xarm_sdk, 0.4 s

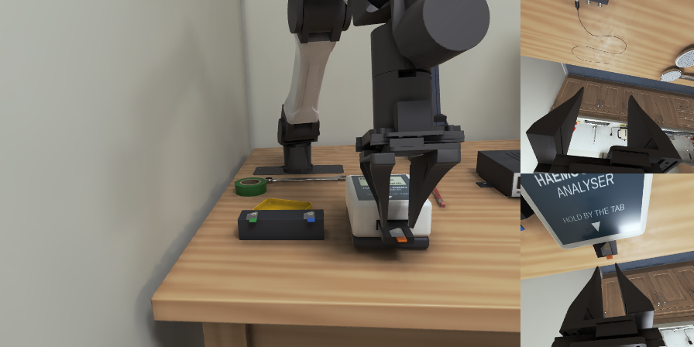R 505 -167 67, 30 0 -96, -1 100 0, 26. L 308 299 291, 48 -1 -88, 2 100 0, 75. Camera 936 -249 245, -95 -15 -27, -14 99 -6
right.set_servo_cartesian([504.8, -166.8, 66.9, 180.0, 17.2, -179.4])
right.set_gripper_position(299)
left.set_servo_cartesian([308.2, 298.7, 291.0, 179.8, 28.7, 178.8])
left.set_gripper_position(850)

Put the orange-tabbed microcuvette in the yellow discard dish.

right.set_servo_cartesian([504.6, -162.4, 49.6, 180.7, 15.5, -178.7])
